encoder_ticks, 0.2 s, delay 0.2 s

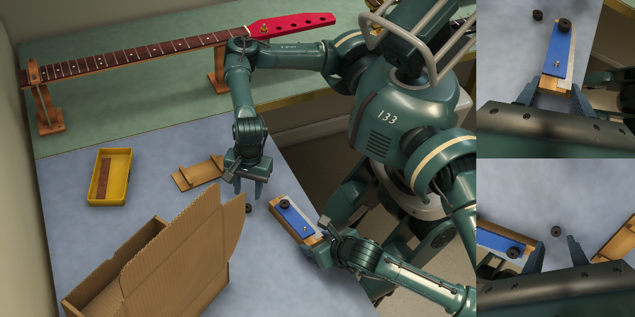R joints 98 15 -91 92 -82 91 -154, 440 -6 77, 0 0 -100, 77 -64 0, 43. L joints 8 70 -16 134 99 -59 -36, 328 161 23, 12 -74 -66, -98 -21 6, 57. Torso joints 380. Base. Camera 772 829 1116, -24 -66 -72, -94 35 -1
3168,2223,1011,3093,1117,3083,299,43,2141,2839,1862,3568,3180,1374,1642,57,380,0,0,2048

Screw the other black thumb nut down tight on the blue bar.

3163,2223,1008,3093,1112,3080,285,43,2140,2838,1858,3570,3168,1377,1643,54,380,0,0,2048
